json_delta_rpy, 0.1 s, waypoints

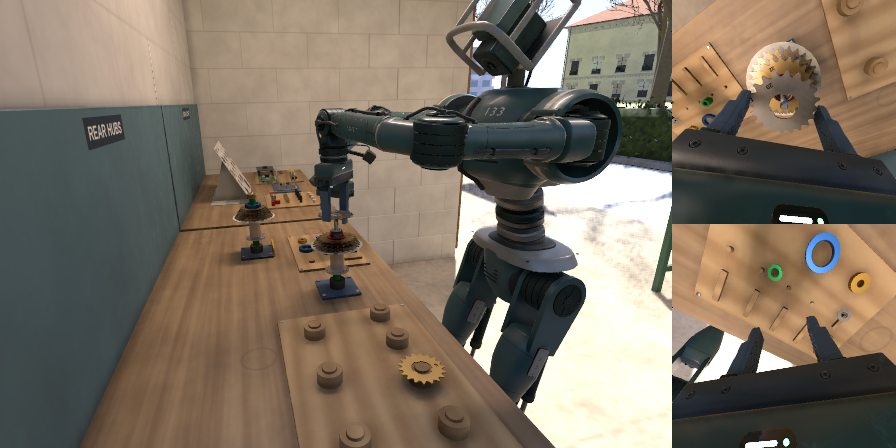R 411 -289 99, 1 1 -100, 71 -71 0, 56. L 474 -20 199, -1 1 -100, 65 76 0, 80. Base. Camera 682 865 453, -22 -93 -30, -97 24 -2

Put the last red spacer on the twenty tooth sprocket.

{"right": {"position": {"x": -21.9, "y": -91.3, "z": -39.5}, "rotation": {"roll": -0.5, "pitch": -0.2, "yaw": 0.0}}, "left": {"position": {"x": 0.2, "y": 1.1, "z": -31.7}, "rotation": {"roll": -0.1, "pitch": -0.1, "yaw": 0.0}, "grip": 0.64}, "base": {"forward": 0.4, "left": 0.4, "turn_left": 0.0}}
